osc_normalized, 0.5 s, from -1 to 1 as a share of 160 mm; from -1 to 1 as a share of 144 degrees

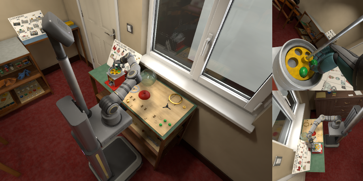R 426 412 970, -7 19 -98, -34 92 20, 17, tips 12 21 105, 20 52 105, 5 51 105. Base. Camera -232 -569 1920, 46 49 -74, 73 -68 0

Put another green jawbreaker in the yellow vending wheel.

[0.000, -0.004, -0.025, 0.000, 0.000, 0.000, 0.95, 0.000, 0.000, 0.000, 0.000, 0.000, 0.000, 0.000, 0.000, 0.000, 0.000, 0.000, 0.000]
